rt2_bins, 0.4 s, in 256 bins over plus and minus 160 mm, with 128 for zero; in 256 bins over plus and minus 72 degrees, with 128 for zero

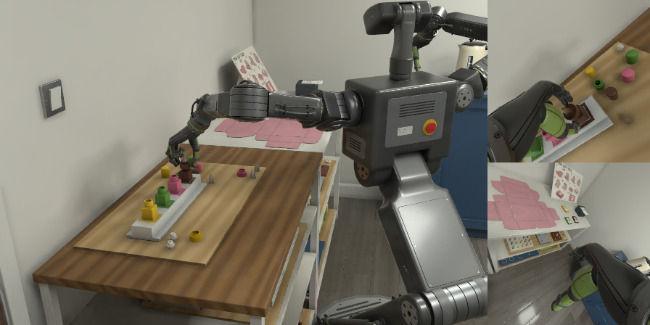R 382 -306 314, 0 0 -100, 100 0 0, 96, tips 15 -12 123, 21 106 124, 4 106 125, -13 107 122, -28 104 102. L 292 598 113, 0 -1 -100, -64 -77 0, 44, tips 15 -17 124, 24 -77 126, 7 -77 125, -10 -40 66, -21 -39 59. Base. Camera -1220 925 707, 88 -31 -36, -34 -94 -3

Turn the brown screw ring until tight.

0 128 128 128 128 128 128 0 128 128 128 128 128 128 128 128 128 128 128 128 128 128 128 128 129 128 128 129 208 137 128 128 128 128 128 128 128 128 128 128 128 128 128 128 128 128 128 128
